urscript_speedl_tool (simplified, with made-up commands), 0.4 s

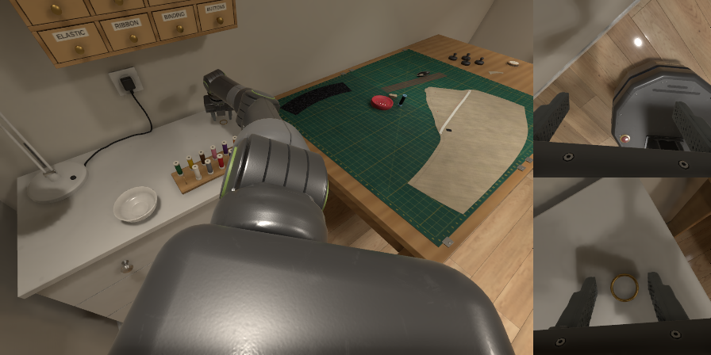R -183 577 811, -8 92 38, 98 1 18, 53. L -309 763 -263, 0 100 0, 18 0 98, 110. Camera 1464, 0 77 64, 100 0 0

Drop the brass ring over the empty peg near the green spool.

right: speedl(in_tool([-0.001, 0.000, 0.002, -0.02, 0.00, 0.00]), a=5)
right: rq_move(131)
left: speedl(in_tool([-0.001, 0.001, 0.000, 0.00, 0.00, 0.00]), a=5)
left: rq_move(0)
